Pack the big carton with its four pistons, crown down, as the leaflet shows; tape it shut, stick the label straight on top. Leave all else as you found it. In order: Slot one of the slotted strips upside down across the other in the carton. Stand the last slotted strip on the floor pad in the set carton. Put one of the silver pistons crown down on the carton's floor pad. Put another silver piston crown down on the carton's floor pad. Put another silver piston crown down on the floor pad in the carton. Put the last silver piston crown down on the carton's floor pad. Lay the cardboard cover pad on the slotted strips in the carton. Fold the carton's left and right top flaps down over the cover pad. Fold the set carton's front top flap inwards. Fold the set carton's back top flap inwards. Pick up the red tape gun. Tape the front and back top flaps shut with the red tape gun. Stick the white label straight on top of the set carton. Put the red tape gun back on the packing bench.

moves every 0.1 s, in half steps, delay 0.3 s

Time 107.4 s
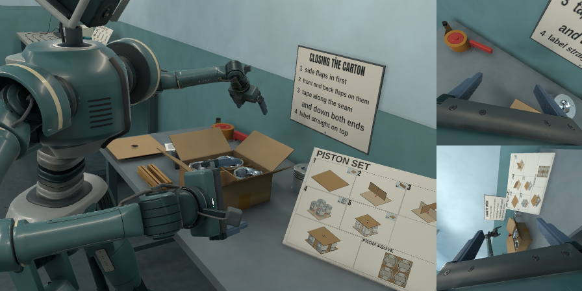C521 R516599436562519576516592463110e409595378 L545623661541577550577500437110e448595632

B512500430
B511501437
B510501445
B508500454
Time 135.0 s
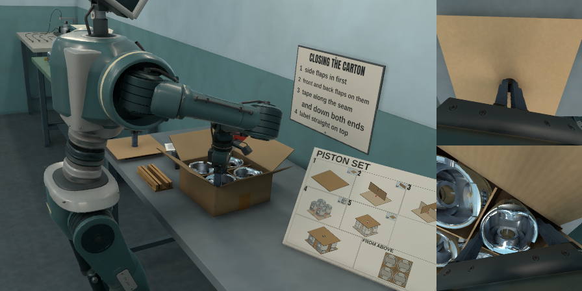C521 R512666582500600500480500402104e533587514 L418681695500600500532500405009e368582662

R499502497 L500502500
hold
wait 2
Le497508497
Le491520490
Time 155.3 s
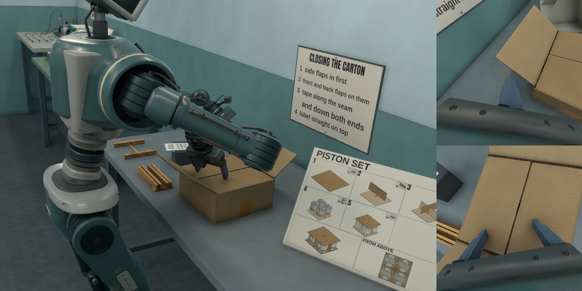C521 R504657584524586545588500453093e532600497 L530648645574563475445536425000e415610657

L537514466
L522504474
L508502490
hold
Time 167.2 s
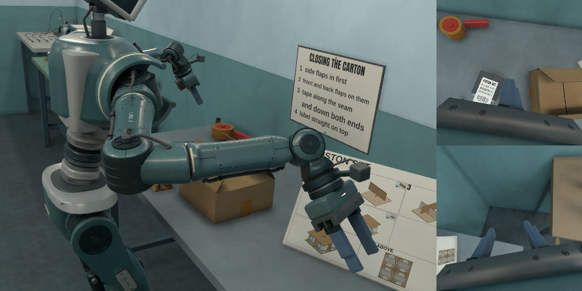C521 R570613407550577460438500422060e468579420 L488616655546587518536500407000e395589670

B498514500
B498515500
B497517500
B497518500
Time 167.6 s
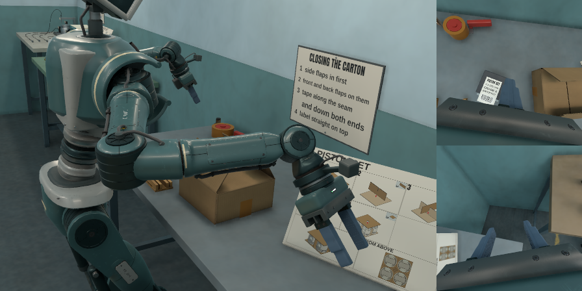C521 R566613411550577460437500422060e465579424 L485616658546587518536500407000e392589673

B497519500
B497520500
B497521500
B497523499
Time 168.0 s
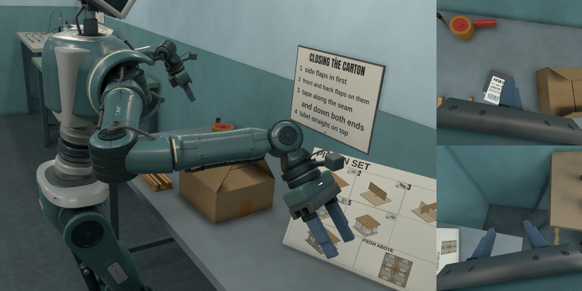C521 R561613417550577460437500422060e460579429 L480616664546587518536500407000e388589679

B496524499
B496525500
L500500500 B496526500
B496528500
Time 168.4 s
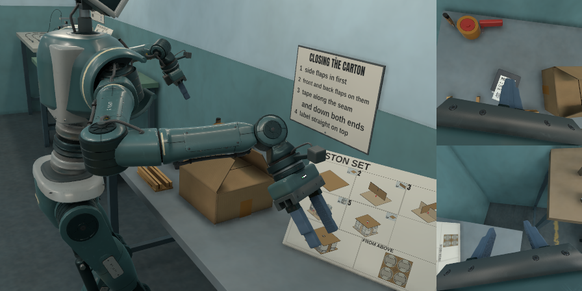C521 R554613425550577460437500422060e452579438 L474616672546587518536500407000e381589688

B495529499
B495530499
B495530500
B496531500
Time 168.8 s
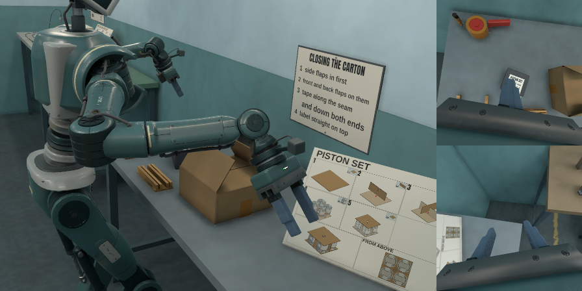C521 R548613433550577460437500422060e447579445 L467616680546587518536500407000e375589695

B495532500
B495533499
B495534499
B495534500
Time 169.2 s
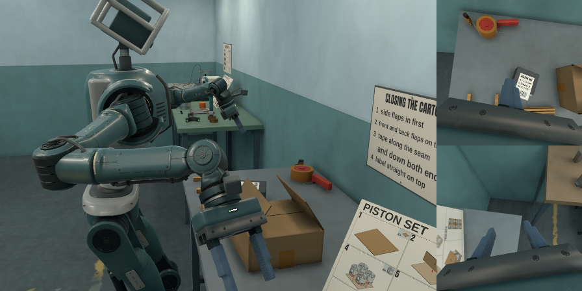C516 R512590378532577444414500449060e422556425 L525594638550587500500500400000e444566684

B494535500
B494536500
B494537499
B494538499
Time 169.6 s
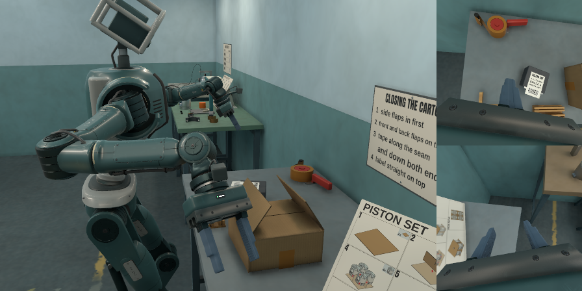C516 R507590392532577444414500450060e417556439 L520594652550587500500500400000e439566698

B494538499
B494539500
B494540500
B494540500
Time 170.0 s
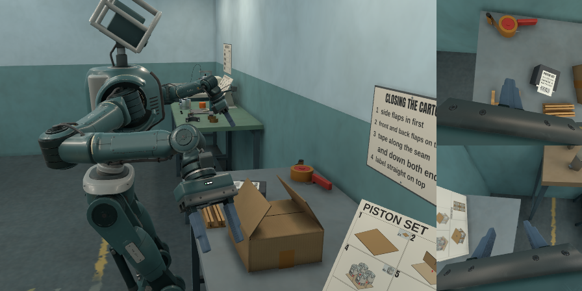C516 R501590407532577444414500450060e412556454 L515594667550587500500500400000e434566713

B494540499
B494540499
B494540499
B494541500
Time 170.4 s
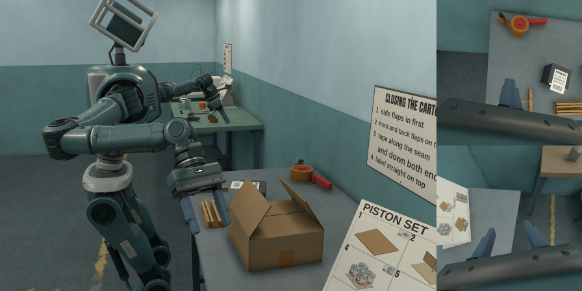C516 R495590424532577444414500450060e406556471 L510594683550587500500500400000e429566729

B494542500
B493542499
B493542499
B494542500
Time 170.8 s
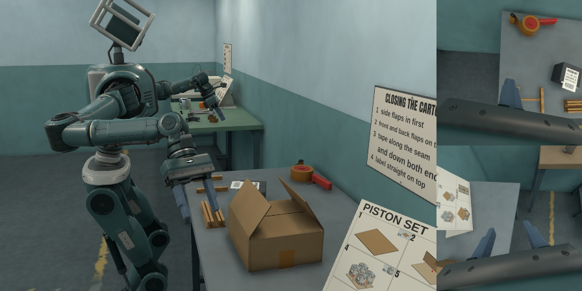C516 R489590440532577444413500450060e400556487 L504594700550587500500500400000e423566746

B494542500
B493542499
B493542499
B494542499
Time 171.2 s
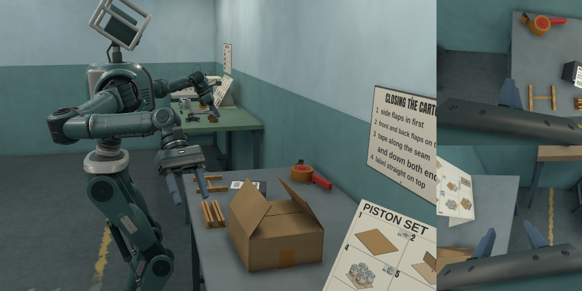C516 R483590460532577444413500450060e393556509 L498594719550587500500500400000e416566768

B494542500
B494541500
B493541500
B493541499
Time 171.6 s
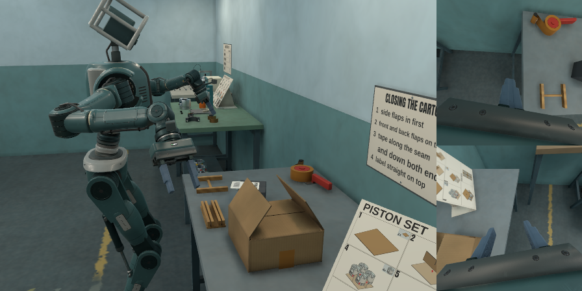C516 R477590475532577444413500450060e388556522 L493594734550587500499500400000e412566781

B494540499
B494540499
B494540500
B494539500
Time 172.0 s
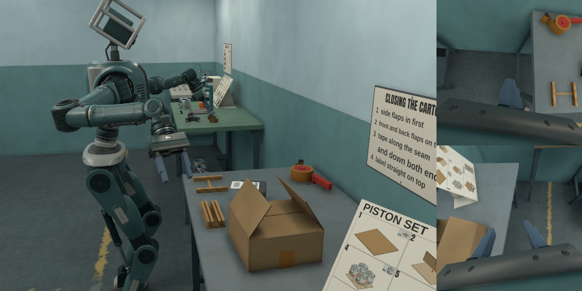C516 R471590491532577444413500450060e382556539 L487594751550587500499500400000e407566798

B494539499
B494538499
B494537500
B494536500
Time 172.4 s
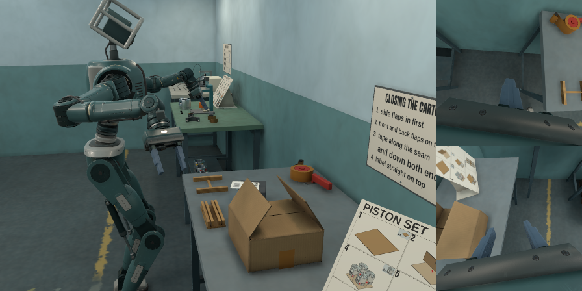C516 R465590508532577444413500451060e377556556 L482594767550587500499500400000e401566814

B495536499
B495535499
B495534500
B495533500
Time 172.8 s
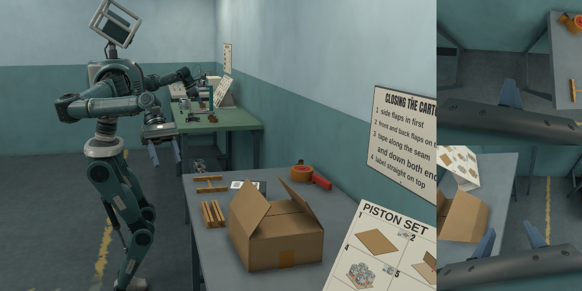C516 R459590525532577444413500451060e370556575 L476594784550587499499500400000e395566833

B495533500
B495532499
B495531499
B495530500
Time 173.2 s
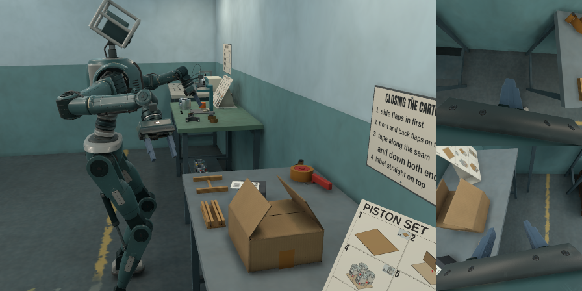C516 R455590537532577444413500451060e366556586 L472594797550587499499500400000e392566844

B495529500
B496528500
B496526499
B496526499
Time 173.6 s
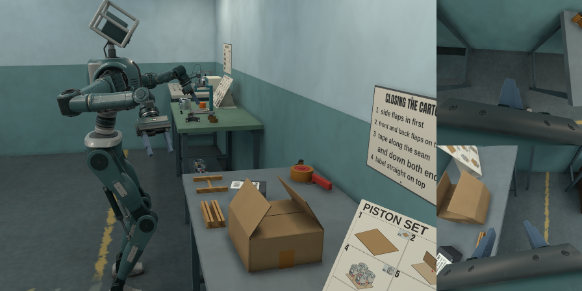C516 R451590550531577444413500451060e362556598 L468594809550587499499500400000e388566857

B496525500
B497523500
B497522500
B497521500
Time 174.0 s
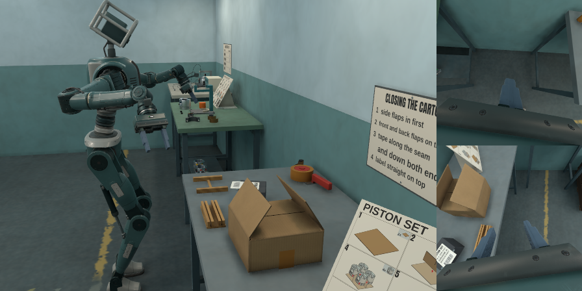C516 R447590560531577444413500451060e358556610 L465594820550587499498500400000e384566868

B497520500
B497518499
B497517499
B497516500
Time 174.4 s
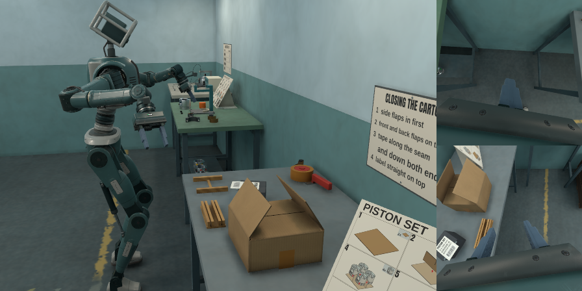C516 R444590570531577444413500451060e355556619 L462594829550587499499500400000e381566877

B498515500
B498513500
B498512500
B498510500
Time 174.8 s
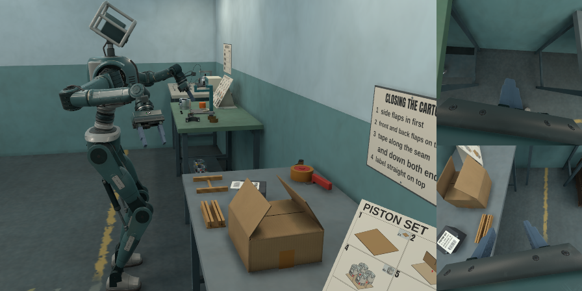C516 R441590577531577444413500451060e353556626 L460594836550587499498500400000e379566885

B499509500
B499508500
B499506500
B499505500
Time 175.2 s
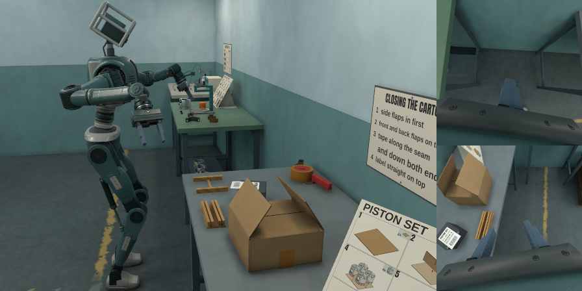C516 R440590582531577444413500451060e351556632 L458594841550587499498500400000e377566891

B499503500
B500502500
hold
B506500500
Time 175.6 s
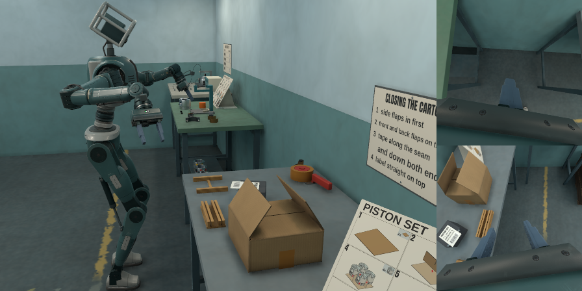C516 R439590584531577444413500451060e350556634 L457594843550587499498500400000e377566893

B514500500
B523500500
B531500500
B538500500
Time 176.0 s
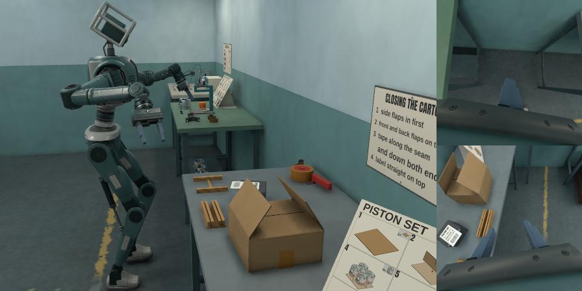C516 R440590584531577444413500451060e351556635 L458593844550587499498500400000e377566893

B545499499
B552499499
B558499500
B563500500
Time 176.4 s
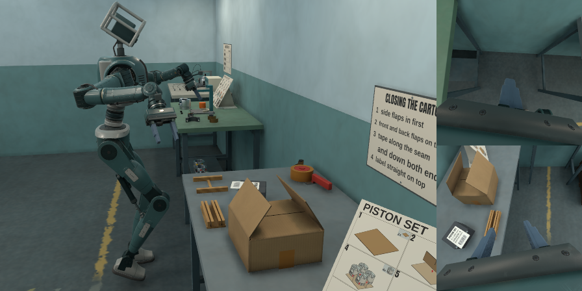C516 R454590586531577444413500451060e363556637 L472593846550587499498500400000e390566895

B567500500
B569499500
B570499500
B571499499
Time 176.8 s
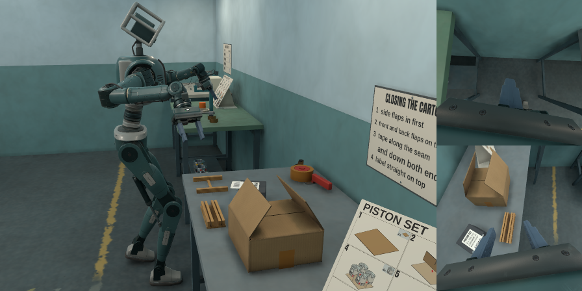C516 R479590590531577444413500451060e387556640 L498594849550587499498500400000e414566898

B570499499
B568499500
B566500500
B562500500
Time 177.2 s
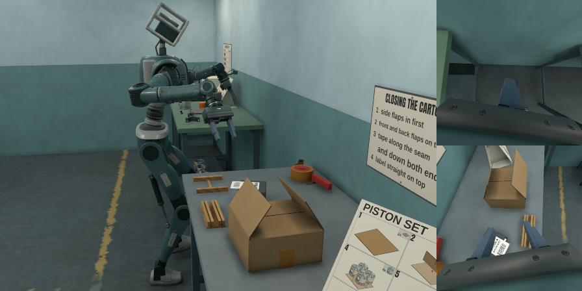C516 R510590594531577444413500451060e417556644 L529594854550587499498500400000e444566903

B558499500
B552499500
B546499499
B539500499
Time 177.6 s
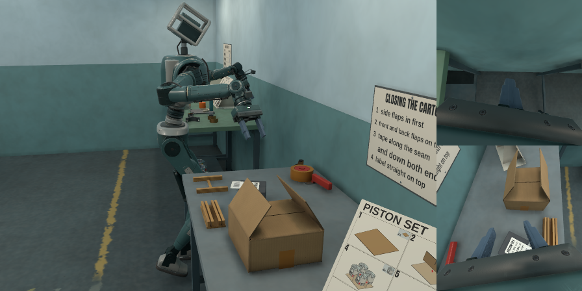C516 R538590598531577444413500451060e445556649 L557594858550587499498500400000e473566907

B531500500
B523500500
B515500500
B507500500
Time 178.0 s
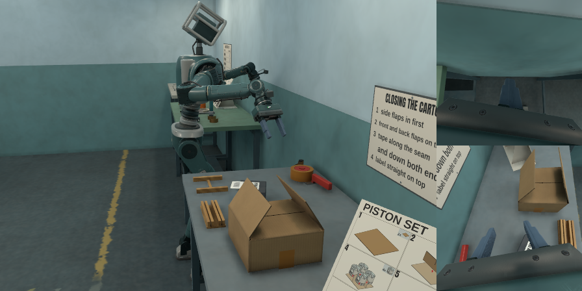C516 R556590601531577444412500452060e465556652 L576594860550587499498500400000e493566910

hold
hold
hold
hold
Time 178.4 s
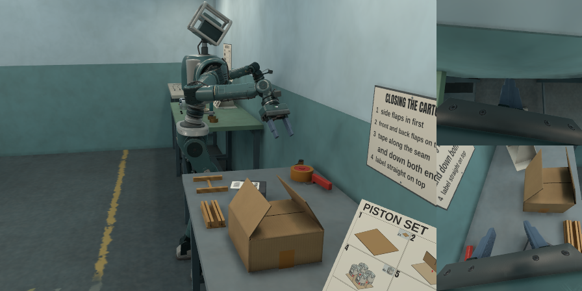C516 R562590602531577444413500452060e472556653 L581594861550587499498500400000e500566911

R525520535504502502500
R550540568508504504500
R563548584508504504500
R561550582508504504500
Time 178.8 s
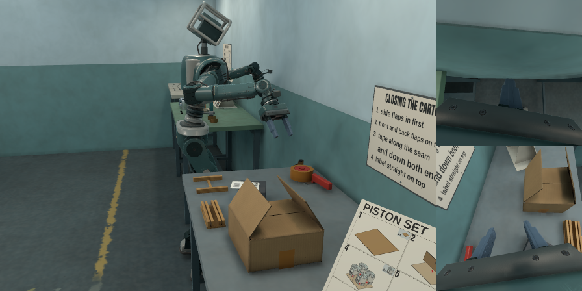C516 R561591602531577444412500452060e472556653 L581594861550587499498500400000e500566911

R559550582510504504500
R559550582510506504500
R559550582510506506500
R561552584510504506500
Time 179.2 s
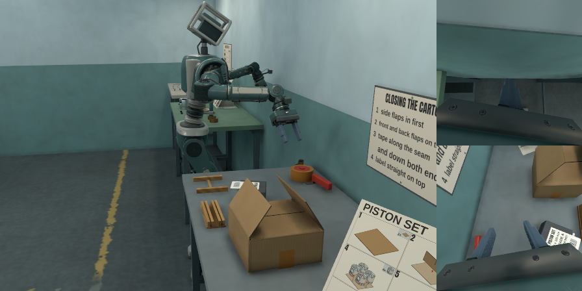C516 R575601620527581448411500455060e483553650 L581594861550587499498500400000e500566911

R559552584510504504500
R559554582510504504500
R557554580510504504500
R555556578510504504500e595490533
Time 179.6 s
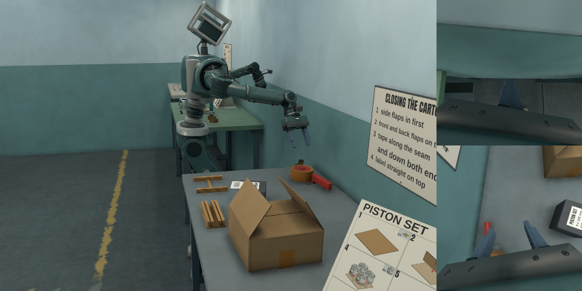C516 R588611637522585452409500458060e502549650 L581594861550587499498500400000e500566911

R550556570510504504500e589494537
R544558562508504504500e579502539
R538558555508502504500e569510540
R534554549506502504500
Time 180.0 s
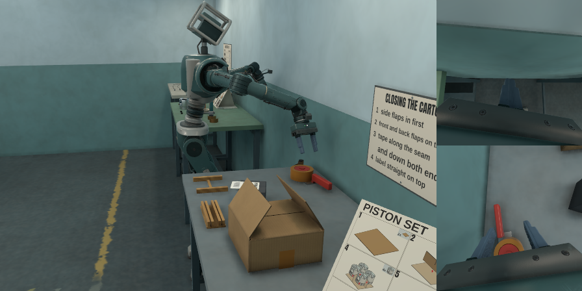C516 R601623654518589458408500462060e522546655 L581593861550587499498500400000e500566911

R519532529504502502500
hold
hold
hold
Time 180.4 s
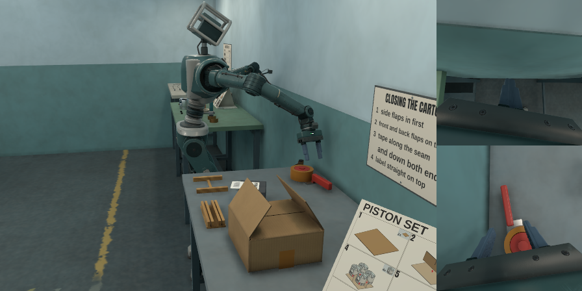C516 R609635665514591462407499464060e540548665 L581594861550587499498500400000e500566911

R502500500
hold
hold
hold
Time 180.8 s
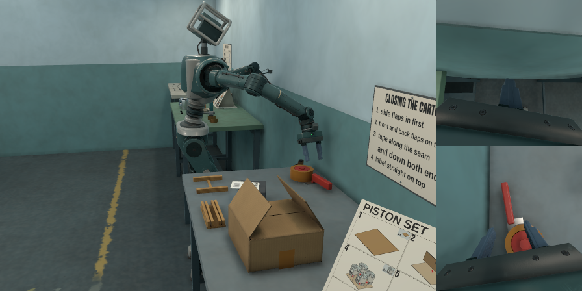C516 R609635665514591462407500464060e539548665 L581594861550587499498500400000e500566911

R507530478500504500500
R517560457500506500500
R515568459500504500500
R509560476
R504554490
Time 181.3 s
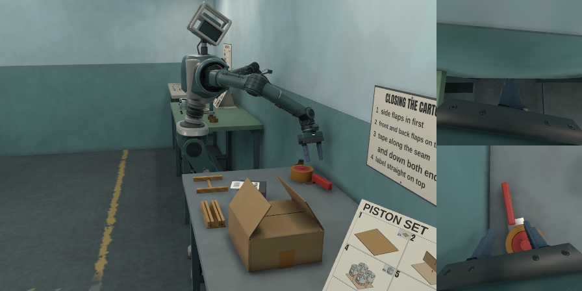C516 R610637663514591462406500465060e540549665 L580594861550587499498500400000e500566911

R502552496
R502552498
R500548498
R500528498
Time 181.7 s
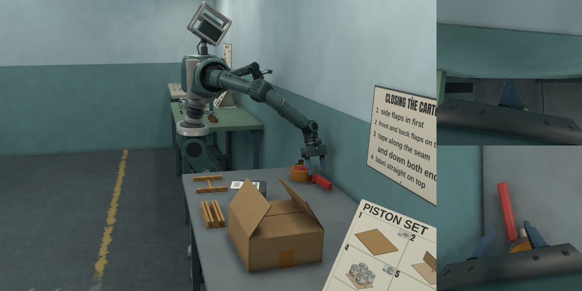C516 R612650657513591461406500467060e545556670 L581594861550587499498500400000e500566911

R500510500
R500500500
R500500500500502500460
R500500500500502500460
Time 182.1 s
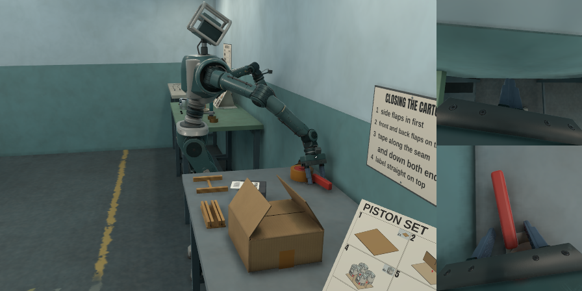C516 R612660656514591461406500467060e547562674 L581594861550587499498500400000e500566911

R500500500500500500460
R500500500500500500460
R500500500500500500462
R500500500
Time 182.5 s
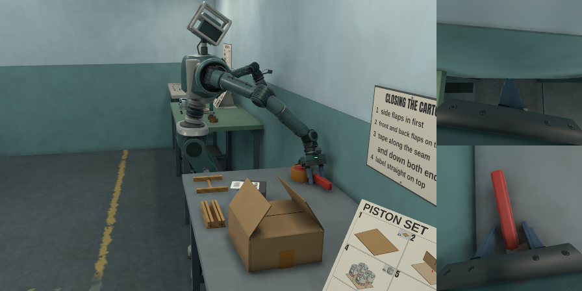C516 R612660657513591461405500468042e547562674 L581594861550587499498500400000e500566911

hold
hold
hold
hold
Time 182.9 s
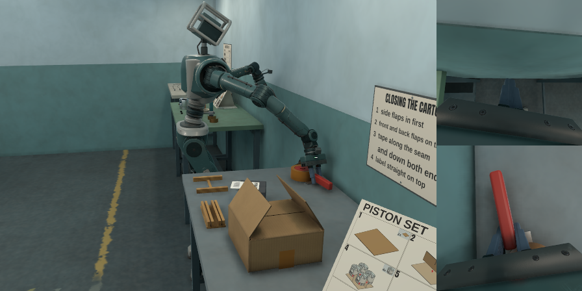C516 R612660657514591461405500467022e547562674 L581594861550587499498500400000e500566911

R500468500
R498434502
R494408508e473444465
R489394516502498502500e469442463
R479392527502492502500
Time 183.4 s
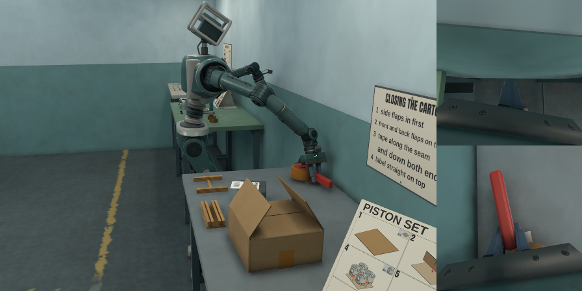C516 R612656656514591461406500467022e547561673 L581594861550587499498500400000e500566911

R469396537500486500500
R464402545500480500500
R458408552502478502500
R454414558502476502500
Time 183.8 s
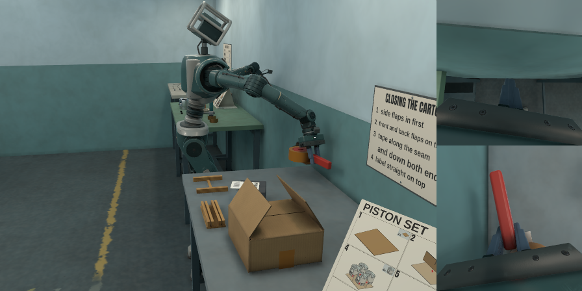C516 R609635661515591462407500463022e539550664 L581594861550587499498500400000e500566911

R450420562500476502500
R448428564500478502500
R448436562500478502500
R454448554502482502500
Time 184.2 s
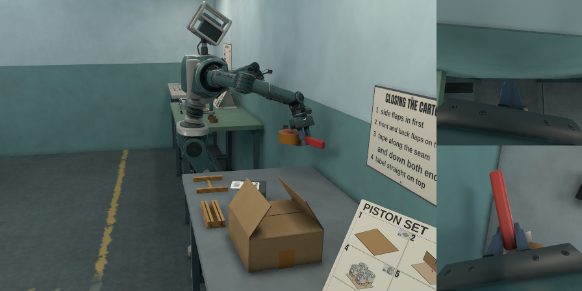C516 R599616672522591465415500448022e526545657 L581594861550587499498500400000e500566911

R462458545502484502500
R465464543500486502500
R467470539500488502500
R481480525
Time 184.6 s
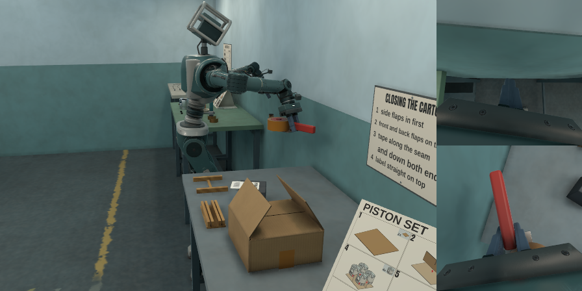C516 R589604684527591468423500436022e519545654 L581594861550587499498500400000e500566911

R492492508
R498498502502498502500
hold
hold
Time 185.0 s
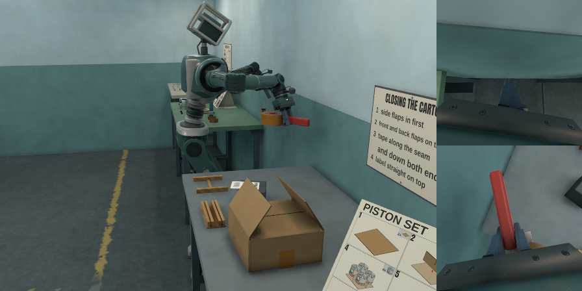C516 R584599691529591470428500431022e517544653 L581594861550587499498500400000e500566911

hold
hold
R500500500
R500500502
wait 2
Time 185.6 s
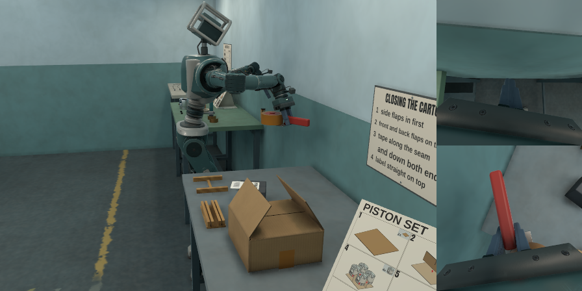C516 R584599691529591471428500430022e517545653 L581594861550587499498500400000e500566911

hold
B498500500
B492500500
B483500500
B474500500
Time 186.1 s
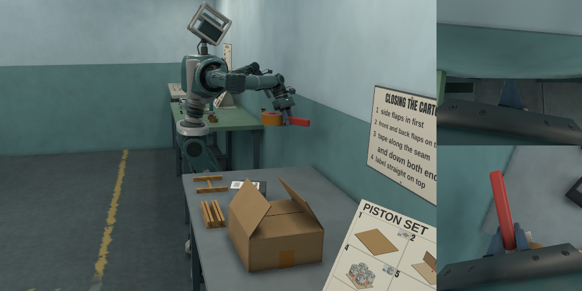C516 R584599691529591471428500430022e517544653 L581594861550587499498500400000e500566911

B466500499
B459500499
B452501499
B446501500
